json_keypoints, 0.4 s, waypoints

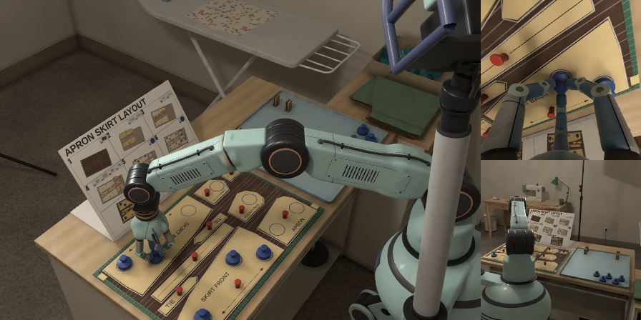R 546 379 44, -1 -1 -100, 87 50 -1, 20, tips 0 -18 146, 15 9 146, -15 10 147. Base. Camera -141 919 1126, 45 -60 -67, -80 -60 0
{"arm": {"points": [546.6, 380.6, 164.2, 528.7, 369.3, 44.4, 563.3, 389.3, 44.0], "thumb": [0.0, -18.2, 146.4], "index": [15.4, 9.0, 146.3], "middle": [-15.0, 9.6, 146.6]}, "base": [0.0, 0.0, 0.000]}

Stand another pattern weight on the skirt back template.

{"arm": {"points": [544.3, 375.4, 196.4, 513.0, 356.6, 76.8, 574.6, 391.6, 76.1], "thumb": [0.0, -33.4, 146.4], "index": [28.6, 16.8, 146.5], "middle": [-28.8, 17.0, 146.7]}, "base": [0.0, 0.2, 0.000]}
